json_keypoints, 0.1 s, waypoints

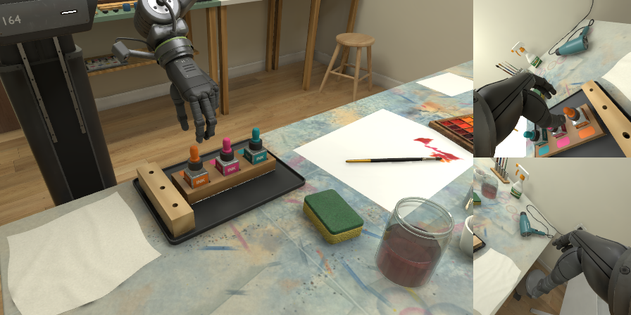R 570 -201 347, 0 0 -100, 100 0 0, 81, tips 13 -10 103, 18 89 104, 3 90 105, -11 90 102, -24 88 86. L 566 90 149, 8 -2 -100, -100 -1 -8, 42, tips 13 -12 105, 20 -67 105, 5 -67 105, -9 -34 54, -18 -32 50. Base. Camera 1001 -169 442, -64 52 -57, 63 77 -1
{"right": {"points": [570.6, -201.2, 467.5, 520.1, -201.2, 347.6, 620.7, -201.3, 347.3], "thumb": [12.5, -10.4, 103.3], "index": [17.8, 89.0, 104.3], "middle": [3.3, 89.6, 105.3], "ring": [-10.5, 89.9, 102.2], "little": [-23.7, 87.8, 85.8]}, "left": {"points": [556.3, 92.1, 268.3, 534.7, 89.7, 146.2, 596.7, 90.4, 151.1], "thumb": [12.8, -12.2, 104.5], "index": [20.2, -67.1, 105.1], "middle": [5.4, -66.7, 104.8], "ring": [-8.5, -34.1, 54.4], "little": [-17.6, -32.4, 49.6]}, "base": [0.0, 0.0, 0.000]}

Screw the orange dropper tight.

{"right": {"points": [570.4, -201.0, 467.4, 520.0, -201.0, 347.5, 620.6, -201.1, 347.4]}, "left": {"points": [560.2, 89.2, 268.3, 538.0, 75.4, 147.1, 593.0, 104.3, 149.7], "thumb": [12.4, -12.9, 104.5], "index": [20.2, -66.1, 105.1], "middle": [4.9, -67.2, 104.7], "ring": [-8.6, -34.2, 54.9], "little": [-17.4, -33.2, 48.7]}, "base": [0.3, 0.2, 0.000]}
